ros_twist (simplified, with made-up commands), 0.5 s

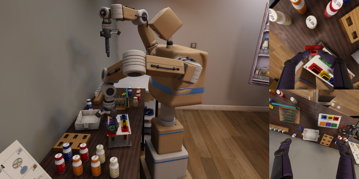R 380 -136 513, 2 0 -100, 0 100 0, 126, tips 0 -74 146, 0 74 147. L 405 187 147, 0 -1 -100, 65 -76 1, 20, tips 0 18 146, 0 -19 146. Base. Camera 438 1014 683, -19 -92 -35, -98 20 -1

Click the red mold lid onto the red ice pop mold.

right_twist: {linear: {x: 0.000, y: 0.000, z: 0.000}, angular: {x: 0.00, y: 0.00, z: 0.00}}
right_gripper: {position: 0.126}
right_thumb: {thumb_x: 0.000, thumb_y: 0.000, thumb_z: 0.000}
right_index: {index_x: 0.000, index_y: 0.000, index_z: 0.000}
left_twist: {linear: {x: -0.086, y: -0.076, z: 0.034}, angular: {x: 0.00, y: 0.00, z: -0.73}}
left_gripper: {position: 0.005}
left_thumb: {thumb_x: 0.000, thumb_y: 0.000, thumb_z: 0.000}
left_index: {index_x: 0.000, index_y: 0.000, index_z: 0.000}
cmd_vel: {linear: {x: 0.000, y: 0.000}, angular: {z: 0.000}}
